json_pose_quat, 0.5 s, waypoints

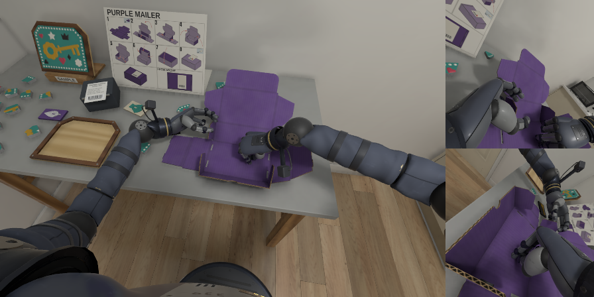R 508 -2 16, 18 0 -98, 4 100 1, 0, tips 14 50 115, 24 43 123, 4 49 124, -10 42 60, -21 40 54. L 577 139 90, -4 -98 -18, -100 3 8, 41, tips 15 -19 124, 24 -75 125, 6 -75 125, -10 -40 66, -21 -39 60. Base. Camera 120 13 602, 58 11 -81, 19 -98 0
{"right": {"position": [0.508, -0.002, 0.016], "rotation": [0.089, 0.022, 0.996, 0.001], "gripper": 0.000, "thumb": [0.014, 0.050, 0.115], "index": [0.024, 0.043, 0.123], "middle": [0.004, 0.049, 0.124], "ring": [-0.010, 0.042, 0.060], "little": [-0.021, 0.040, 0.054]}, "left": {"position": [0.577, 0.139, 0.090], "rotation": [0.478, 0.554, -0.535, 0.424], "gripper": 0.041, "thumb": [0.015, -0.019, 0.124], "index": [0.024, -0.075, 0.125], "middle": [0.006, -0.075, 0.125], "ring": [-0.010, -0.040, 0.066], "little": [-0.021, -0.039, 0.060]}, "base": [0.000, 0.000, 0.000]}

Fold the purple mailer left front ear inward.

{"right": {"position": [0.506, -0.004, 0.007], "rotation": [0.087, 0.021, 0.996, -0.002], "gripper": 0.001, "thumb": [0.009, 0.041, 0.119], "index": [0.029, 0.052, 0.126], "middle": [0.004, 0.054, 0.127], "little": [-0.021, 0.041, 0.055]}, "left": {"position": [0.539, 0.138, 0.089], "rotation": [0.477, 0.545, -0.543, 0.425], "gripper": 0.042, "thumb": [0.015, -0.018, 0.124], "middle": [0.006, -0.076, 0.125], "ring": [-0.010, -0.040, 0.067]}}
